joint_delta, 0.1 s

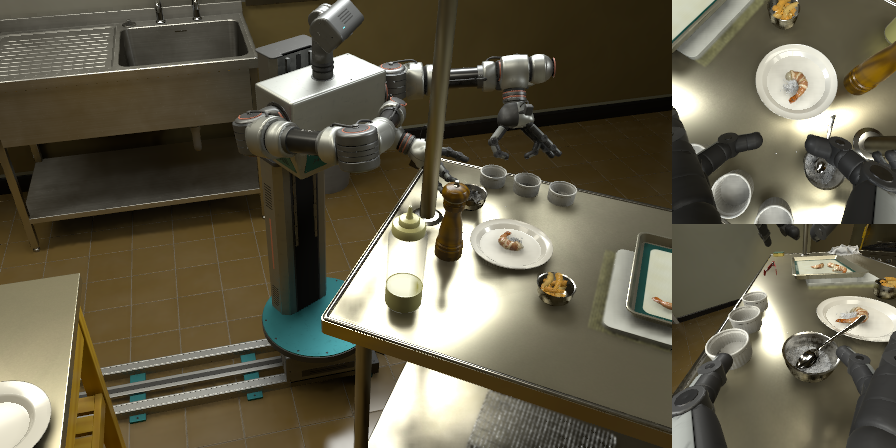R joints 104 -5 -94 123 -152 94 12, 450 163 86, 85 44 -30, 47 -88 3, 111, tips 0 -65 145, 23 103 129, 0 64 147, -23 102 129. L joints 95 50 -67 97 -90 80 -78, 608 199 176, 48 -35 -81, -59 -81 0, 40, tips 0 29 129, 23 -103 129, 0 -28 130, -23 -103 129. Torso joints 636. Base. Camera 1434 -1106 1058, -62 51 -60, 64 77 0

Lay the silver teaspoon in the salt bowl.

R539457505518539541549501i500499500m500500500r500500500 L500500500500500500500501t500500500i500500500m500501500r500500500 B500500500
